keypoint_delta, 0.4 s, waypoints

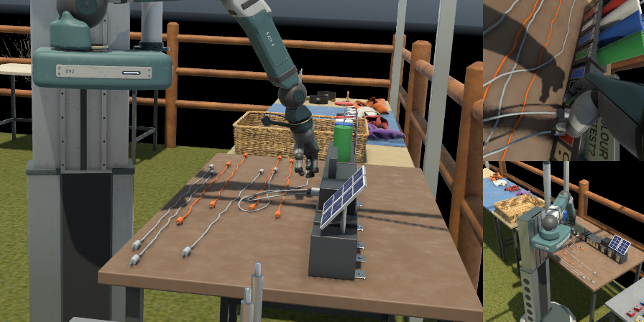R 195 436 1862, 0 92 -39, 56 32 76, 10, tips 18 29 106, 17 65 108, 6 43 73. Base. Camera 498, 1 21 98, 100 -4 0

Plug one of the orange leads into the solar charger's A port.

R483479477479521564495509550t500500500i500500500m500500501 B500500500
